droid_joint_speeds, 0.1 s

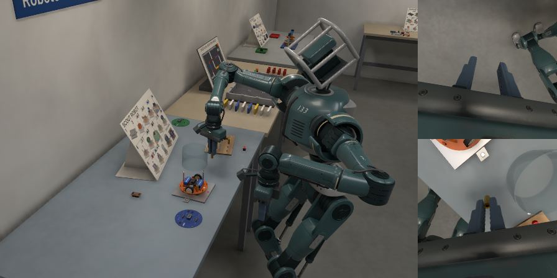R joints 102 34 -106 107 -83 78 32, 428 -116 970, -1 0 -100, 63 -78 -1, 10. L joints 118 83 -112 119 -84 94 -2, 358 379 1022, -1 0 -100, -60 -80 1, 37. Torso joints 413. Base. Camera 744 1304 1819, -18 -86 -48, -98 19 4

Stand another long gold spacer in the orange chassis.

[0.06, -0.75, -0.01, -0.85, 0.30, 0.04, -0.37, 1.00, 0.00, 0.00, 0.00, 0.00, 0.00, 0.00, -0.01, 0.66, 0.001, 0.000, 0.000, 0.00]
